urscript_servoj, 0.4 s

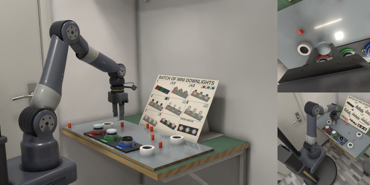R joints 3 29 88 0 63 13, 498 -20 92, 0 0 -100, -27 -96 0, 44. Torso joints 425. Base. Camera -649 -1051 453, 78 61 -16, 61 -79 -3
servoj([0.0469, 0.5069, 1.5293, 0.0006, 1.1009, 0.2213])
rq_move(154)
set_torso([0.425])
set_base([0.000, 0.000, 0.0000])

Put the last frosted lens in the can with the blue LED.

servoj([0.2916, 0.3702, 1.7282, -0.0049, 1.0417, -0.0206])
rq_move(176)
